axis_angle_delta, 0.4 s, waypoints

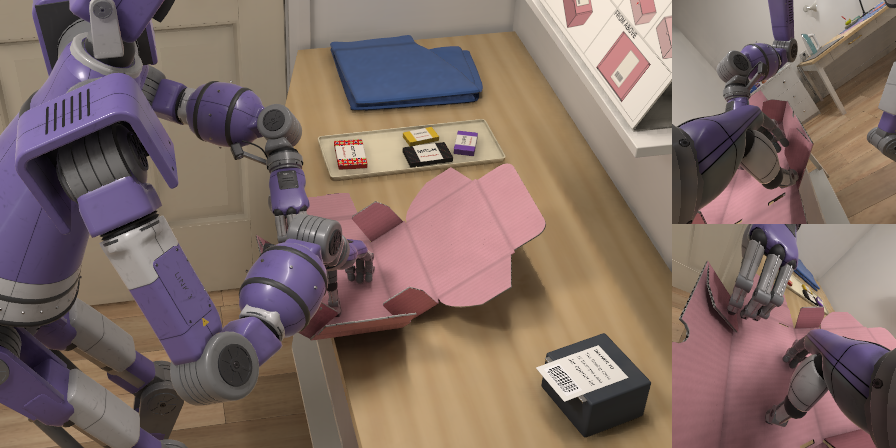R 425 -27 767, 13 -6 -99, 51 86 1, 75, tips 14 2 124, 20 93 125, 4 90 125, -13 91 122. L 340 83 787, -1 -34 -94, 1 94 -34, 37, tips 15 -21 124, 21 -73 125, 4 -72 126, -12 -73 121. Base. Camera 143 -1427 2023, 15 78 -61, 98 -18 0

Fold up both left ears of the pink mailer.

right position: 0.0 -0.4 -1.2; rotation: -0.75 0.64 -0.17 0.7; gripper: 5.9; thumb: 0.2 1.3 0.0; index: 0.0 -0.8 0.0; middle: 0.0 -0.3 0.0; ring: 0.0 0.0 0.0
left position: 1.1 1.8 0.7; rotation: -0.64 -0.15 0.76 2.3; gripper: 4.2; thumb: 0.0 0.2 0.0; index: 0.0 -0.4 0.0; middle: 0.0 -0.3 0.0; ring: 0.0 -0.2 0.0
base: 0.0 0.0 0.0
